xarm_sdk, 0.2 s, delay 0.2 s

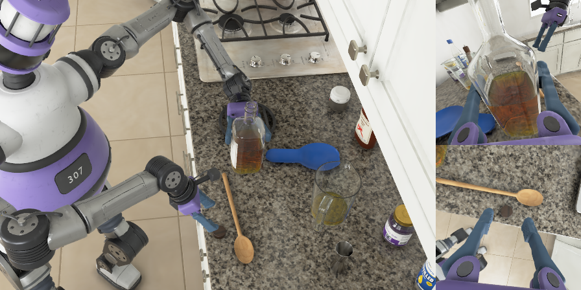R 542 114 1009, 36 35 -87, 70 -71 0, 56. L 475 375 1030, 70 -71 0, -71 -70 0, 97. Camera 1017 -504 2171, -39 53 -75, 79 61 2
right.set_servo_cartesian([542.3, 114.5, 1008.6, 179.9, -30.0, 44.7])
right.set_gripper_position(478)
left.set_servo_cartesian([474.7, 374.6, 1029.8, 44.4, -89.6, 90.2])
left.set_gripper_position(828)

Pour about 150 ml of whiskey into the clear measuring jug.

right.set_servo_cartesian([542.0, 114.2, 1009.0, 179.9, -30.0, 44.7])
left.set_servo_cartesian([473.8, 374.2, 1029.5, 18.0, -89.9, 117.0])
left.set_gripper_position(850)
